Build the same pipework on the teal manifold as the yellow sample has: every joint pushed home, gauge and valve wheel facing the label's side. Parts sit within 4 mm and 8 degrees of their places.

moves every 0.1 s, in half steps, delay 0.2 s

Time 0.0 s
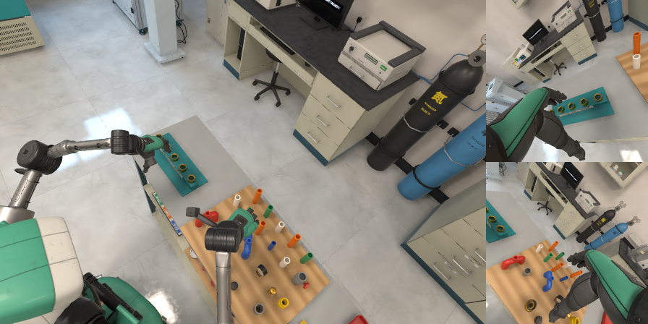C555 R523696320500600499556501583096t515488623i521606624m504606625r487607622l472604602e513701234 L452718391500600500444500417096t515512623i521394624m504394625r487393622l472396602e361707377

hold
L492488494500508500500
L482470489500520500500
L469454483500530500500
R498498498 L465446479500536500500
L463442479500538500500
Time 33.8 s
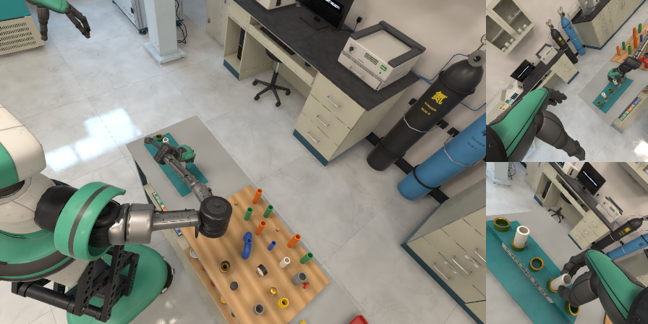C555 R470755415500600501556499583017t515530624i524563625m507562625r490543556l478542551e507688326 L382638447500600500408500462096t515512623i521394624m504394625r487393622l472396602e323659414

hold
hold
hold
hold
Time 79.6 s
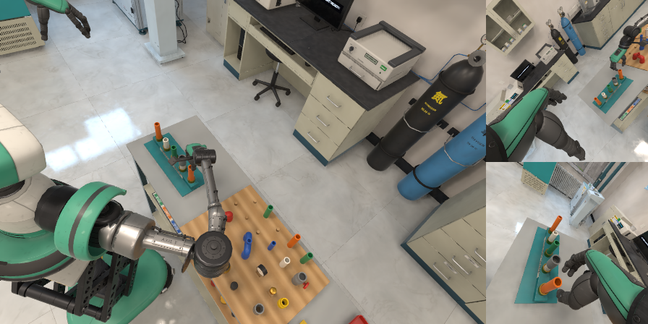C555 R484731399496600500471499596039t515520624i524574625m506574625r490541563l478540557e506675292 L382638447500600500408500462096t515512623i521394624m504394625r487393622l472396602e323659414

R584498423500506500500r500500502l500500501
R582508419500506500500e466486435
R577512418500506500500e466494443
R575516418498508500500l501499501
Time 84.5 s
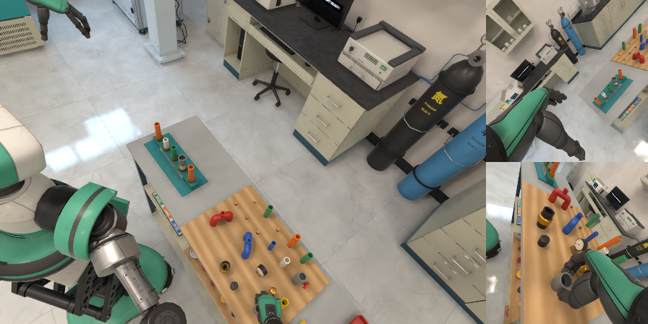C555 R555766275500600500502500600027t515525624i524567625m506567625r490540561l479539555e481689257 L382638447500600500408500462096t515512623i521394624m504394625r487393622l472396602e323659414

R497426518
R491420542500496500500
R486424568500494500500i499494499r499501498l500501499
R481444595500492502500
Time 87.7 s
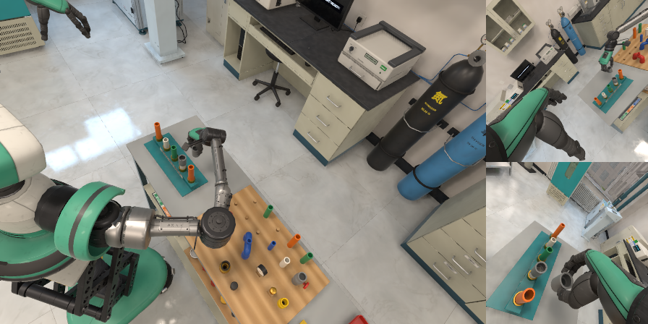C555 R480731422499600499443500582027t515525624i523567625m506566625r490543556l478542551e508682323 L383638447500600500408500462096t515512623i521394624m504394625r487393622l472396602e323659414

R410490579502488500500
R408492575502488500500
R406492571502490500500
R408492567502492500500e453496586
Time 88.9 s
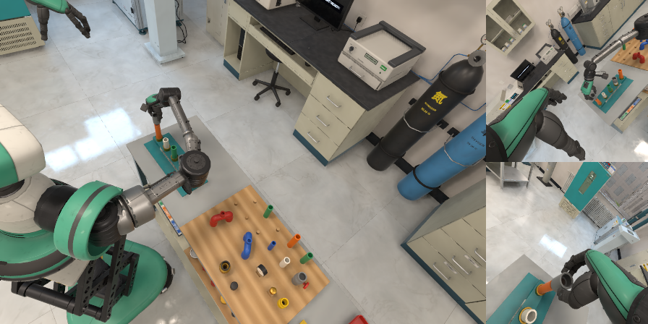C555 R437730456499600499430500571027t515525624i523567625m506566625r490543556l478542551e489685364 L382638447500600500408500462096t515512623i521394624m504394625r487393622l472396602e323659414

hold
hold
R500502498
R500506498
R500510498500500502500
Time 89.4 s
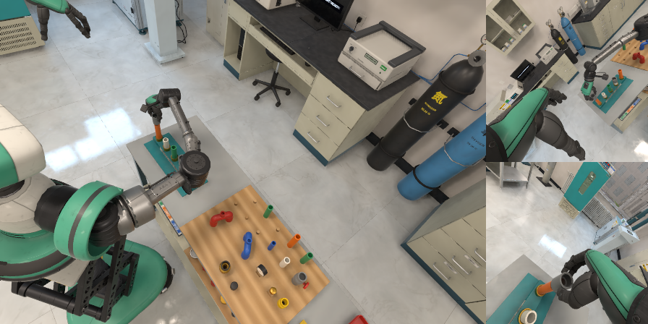C555 R437731456499600500430499571027t515525624i523567625m506566625r490543556l478542551e489685364 L382638447500600500408500462096t515512623i521394624m504394625r487393622l472396602e323659414

R500510498
R500508498
R500508500
R500510500
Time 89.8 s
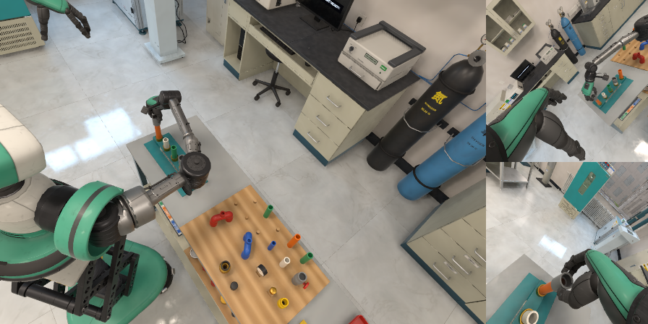C555 R437733456498600500430499571027t515525624i523567625m506566625r490543556l478542551e489686363 L382638447500600500408500462096t515512623i521394624m504394625r487393622l472396602e323659414

R500512500
R500512498
R500510498
R500510500
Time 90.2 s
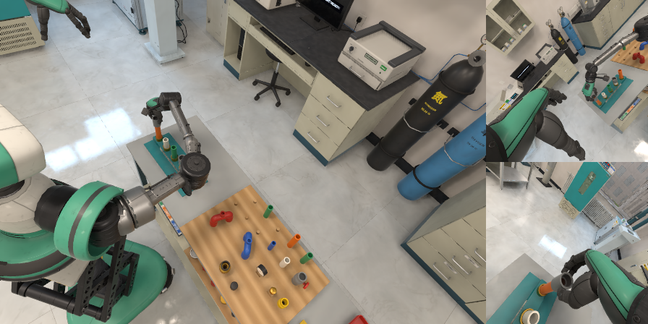C555 R437735456498600500430499571027t515525624i523567625m506566625r490543556l478542551e489687363 L382638447500600500408500462096t515512623i521394624m504394625r487393622l472396602e323659414

R500510500
R500512500
R500510500
R500510500
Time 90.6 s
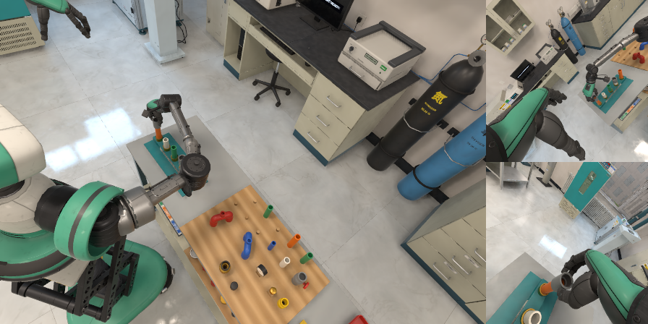C555 R437737456498600500430499571027t515525624i523567625m506566625r490543556l478542551e489688363 L382638447500600500408500462096t515512623i521394624m504394625r487393622l472396602e323659414

R500510500
hold
R500506498
R500500500
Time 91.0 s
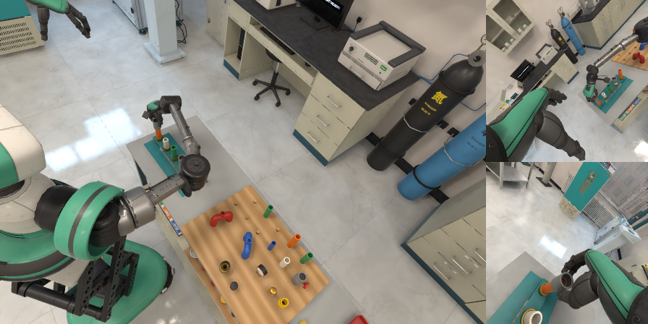C555 R437739456498600500430498571027t515525624i523567625m506566625r490543556l478542551e489689363 L382638447500600500408500462096t515512623i521394624m504394625r487393622l472396602e323659414

hold
R500500500
hold
hold
hold
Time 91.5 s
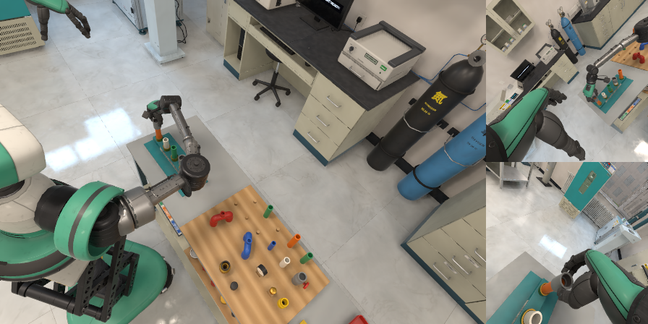C555 R437739456498600500430499571027t515525624i523567625m506566625r490543556l478542551e489689363 L382638447500600500408500462096t515512623i521394624m504394625r487393622l472396602e323659414

Rt500507499i500496499m500497499
R500498500t500501500i500499500m500499500
Rt500499500i500501500m500501500
Rt500499500i500502500m500502500
Rt500498500i500503500m500502500
R500496498t500498500i500503500m500503500
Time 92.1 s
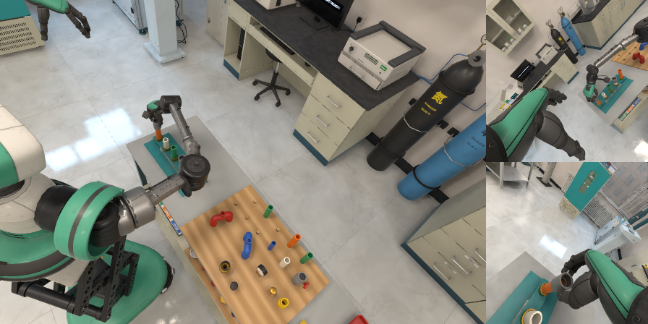C555 R437738456498600500430499571031t515523624i524569625m506568625r490543556l478542551e489689363 L382638447500600500408500462096t515512623i521394624m504394625r487393622l472396602e323659414

R500484498t500495500i500506500m500507500r500498502l500499501
R500466498r500499504l500499503
R502444498r500497504l500499503
R508426494500502500500r500499506l501498506
R523414479500508500500t500498500i500502500m500502500r500499503l500500503
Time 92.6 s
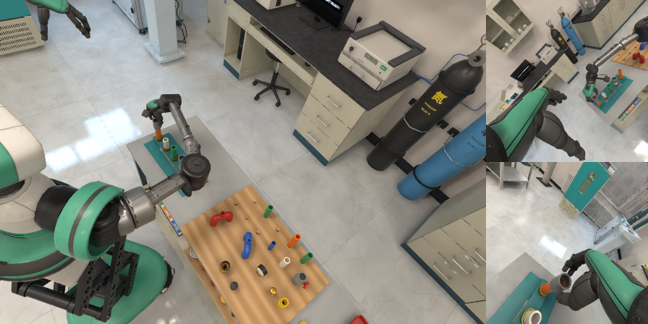C555 R437732456498600500430499572042t515518624i524575625m506575625r490541559l478540554e489687363 L382638447500600500408500462096t515512623i521394624m504394625r487393622l472396602e323659414

R539414461500516502500r500500502l500500503
R558436440500524502500r500500502l500500502e552470434
R574466426498532500500e559476412
R584490419498538500500r500500502
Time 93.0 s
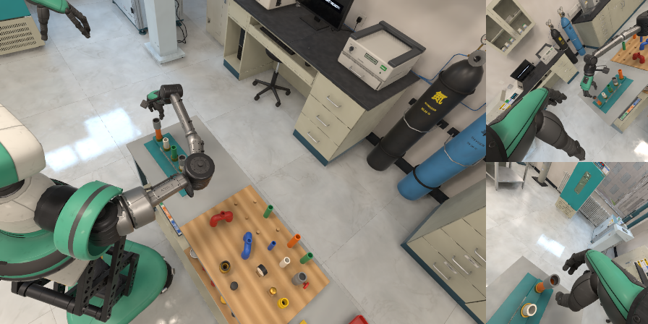C555 R442718451497600501436498577045t515517624i524577625m506577625r490540563l478540557e496681355 L382638447500600500408500462096t515512623i521394624m504394625r487393622l472396602e323659414

R582506419498540500500r500500502l501500501
R580508423498540500500
R576512426498538500500
R574512426498538500500
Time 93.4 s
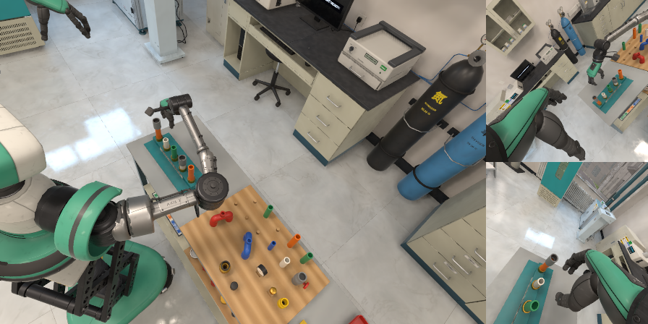C555 R459716435498600501458498591046t515516624i524577625m506577625r490540565l479539559e506679334 L383638447500600500408500462096t515512623i521394624m504394625r487393622l472396602e323659414

R572514428498540500500
R570512430498540500500
R570514432498540500500
R568514434498540500500
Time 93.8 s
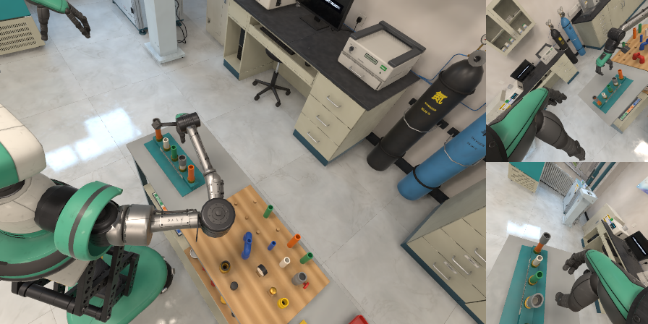C555 R473718420498600501485499599046t515516624i524577625m506577625r490540566l479539559e509678314 L382638447500600500408500462096t515512623i521394624m504394625r487393622l472396602e323659414

R566514436498540498500
R564512436498538498500
R564514436500538500500
R564514436500540500500
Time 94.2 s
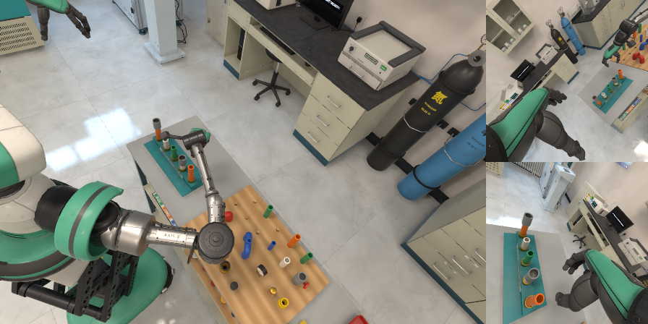C555 R487721407499600501513499599046t515516624i524577625m506577625r490540566l479539559e508677298 L382638447500600500408500462096t515512623i521394624m504394625r487393622l472396602e323659414

R564514436498540500500
R562512438498538500500e478498445
R562512440498538500500
R562512440500540498500
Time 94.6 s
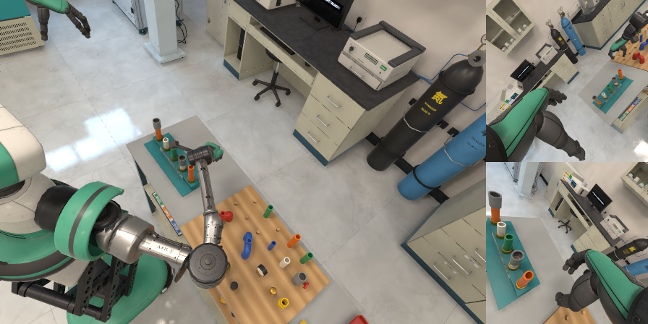C555 R500724394499600501540499592046t515516624i524577625m506577625r490540566l479539559e503675284 L382638447500600500408500462096t515512623i521394624m504394625r487393622l472396602e323659414

R564514438498540498500
R562514438498540500500
R562514440498540500500
R562514440500540500500e479498469
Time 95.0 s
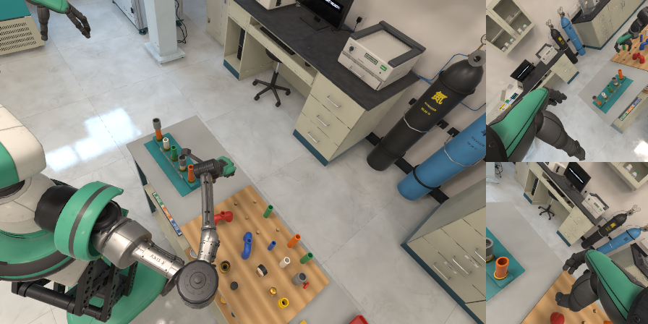C555 R513726381500600501563499578046t515516624i524577625m506577625r490540566l479539559e498674275 L382638447500600500408500462096t515512623i521394624m504394625r487393622l472396602e323659414

R562512438500540498500e479500471
R562512438498538498500e481498473
R562514438498538500500e485498482
R562514440498540500500
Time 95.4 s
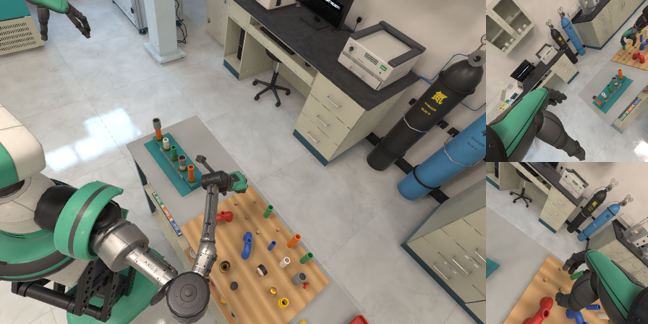C555 R526729369500600501582499557046t515516624i524577625m506577625r490540566l479539559e494673269 L382638447500600500408500462096t515512623i521394624m504394625r487393622l472396602e323659414

R564514438500540500500
R564514436500540500500
R564514436500540500500
R564514436498540500500
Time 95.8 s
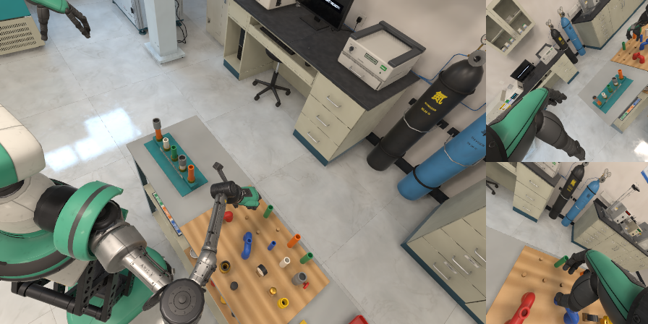C555 R539732356500600500595500532046t515516624i524577625m506577625r490540566l479539559e491672265 L382638447500600500408500462096t515512623i521394624m504394625r487393622l472396602e323659414

R566514436498540498500e500504500
R568514436498538498500e502508502
R568516434498538500500
R570516432500540500500
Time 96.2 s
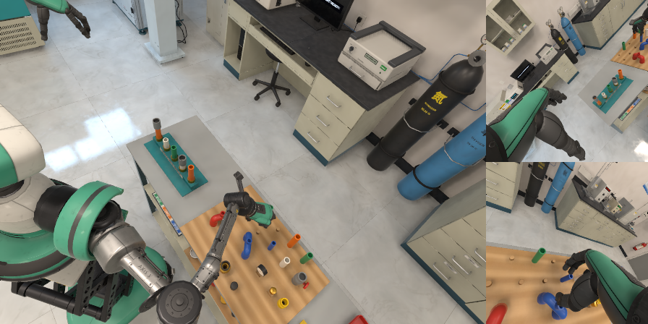C555 R552735343500600500600500504046t515516624i524577625m506577625r490540566l479539559e491673265 L382638447500600500408500462096t515512623i521394624m504394625r487393622l472396602e323659414

R570516430500540500500
R572516428500540500500
R576516426498540500500
R580518423498540498500
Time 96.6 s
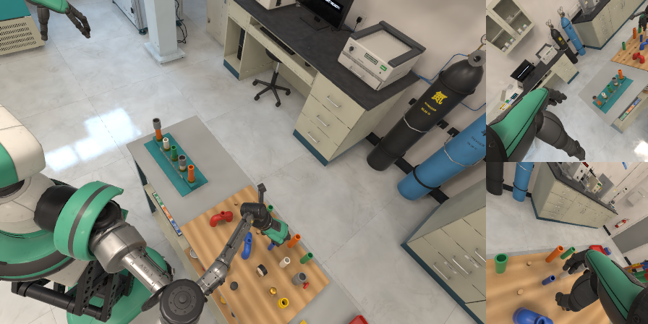C555 R566738329500600500597500477046t515516624i524577625m506577625r490540566l479539559e493673267 L382638447500600500408500462096t515512623i521394624m504394625r487393622l472396602e323659414

R580518423498538498500e521510529
R576518426500536498500e523518531
R572516430500532498500
R562512440500526498500
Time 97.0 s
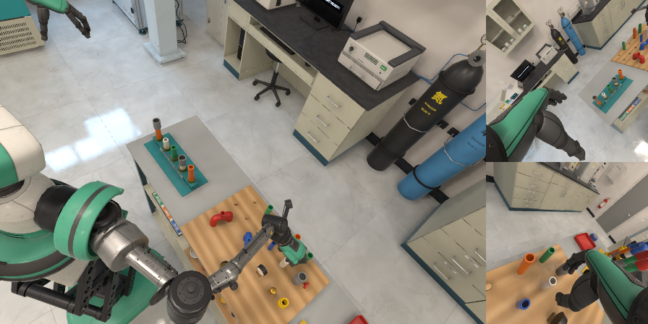C555 R582742313499600499587500451046t515516624i524577625m506577625r490540566l479539559e497675273 L382638447500600500408500462096t515512623i521394624m504394625r487393622l472396602e323660414

R548514450498520500500
R529518471498512500500
R514520488498506498500
R504514498
